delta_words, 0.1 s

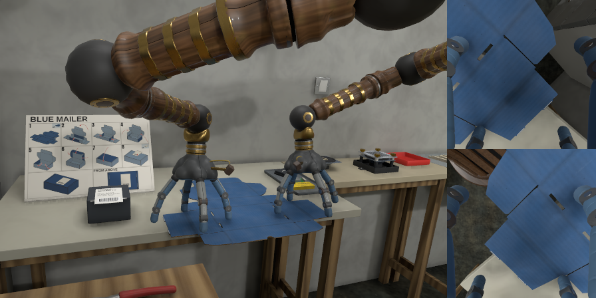R 297 419 1000, 12 98 -15, -32 18 93, 195, tips 0 -110 179, 109 0 179, 0 110 179, -109 0 179. L -69 419 871, 0 98 -20, 33 -19 -92, 195, tips 0 110 179, 110 0 179, 0 -110 179, -110 0 179. Base. Camera 457, 1 24 97, 100 -5 0

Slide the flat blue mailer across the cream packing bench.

R right 0 tipaway 0t500500500i500500500m500499500r500500500 L up 1 tipaway 0t500500500m500501500r500500500 B500500500
